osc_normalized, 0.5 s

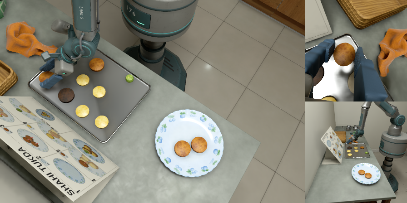R 584 -73 873, 46 -52 -72, -69 -72 9, 51. Camera 761 487 1745, -36 -19 -91, -63 77 8

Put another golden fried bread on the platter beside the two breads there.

[-0.002, 0.008, 0.000, 0.000, 0.000, 0.000, -0.11]
